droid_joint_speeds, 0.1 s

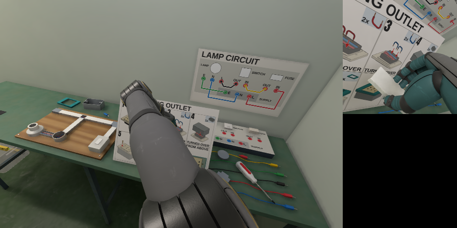R joints -132 22 -95 105 -14 69 81, 368 214 217, 0 0 -100, 79 -62 0, 23, tips 13 21 104, 18 56 105, 3 56 105. Torso joints 492. Base. Camera -39 119 600, 80 15 -58, 23 -97 8

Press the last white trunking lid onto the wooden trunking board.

[0.03, 0.01, 0.03, -0.01, 0.01, 0.00, 0.00, 0.91, 0.000, 0.000, 0.000, 0.000, 0.000, 0.000, 0.000, 0.000, 0.000, 0.000, 0.000, 0.012, 0.00]
